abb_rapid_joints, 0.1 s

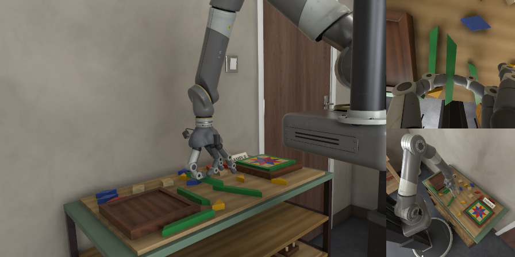R joints -44 37 -15 120 15 28 76, 449 235 880, 1 1 -100, 32 -95 0, 12, tips 0 -20 158, 30 111 168, 0 15 160, -30 110 167. Torso joints 829. Base. Camera -400 635 1182, 91 -39 -14, -40 -92 -5
MoveAbsJ [-44.0,37.4,-14.7,120.5,15.2,27.8,76.3], vmax, fine, tool0;
g_MoveTo 11.8;
Set_thumb [0.0,-19.7,158.0];
Set_index [30.3,110.7,167.6];
Set_middle [0.0,15.4,160.3];
Set_ring [-30.3,110.5,167.4];
Set_torso [829.3];
Set_base [0.0,0.0,0.0];

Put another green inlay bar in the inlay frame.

MoveAbsJ [-47.8,36.4,-12.4,119.7,9.0,29.8,70.2], vmax, fine, tool0;
g_MoveTo 0.0;
Set_thumb [0.0,-17.8,157.0];
Set_index [30.3,111.0,167.4];
Set_middle [0.0,12.8,159.2];
